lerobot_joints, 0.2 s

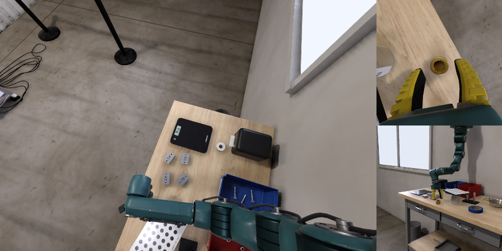R joints -11 -2 22 71 18 -83 115, 395 87 46, 8 33 -94, 96 -27 -1, 61. Torso joints 527. Base. Camera 216 -54 818, 11 -35 -93, -96 -29 0
{"j1.pos": -10.5, "j2.pos": -2.0, "j3.pos": 21.8, "j4.pos": 71.3, "j5.pos": 18.0, "j6.pos": -83.0, "j7.pos": 115.0, "grip.pos": 66, "t1.pos": 527.0, "forward.pos": 0.0, "left.pos": 0.0, "turn_left.pos": 0.0}

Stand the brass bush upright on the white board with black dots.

{"j1.pos": -11.5, "j2.pos": -0.2, "j3.pos": 19.7, "j4.pos": 68.0, "j5.pos": 18.0, "j6.pos": -79.0, "j7.pos": 114.9, "grip.pos": 65, "t1.pos": 527.1, "forward.pos": 0.0, "left.pos": 0.0, "turn_left.pos": 0.0}
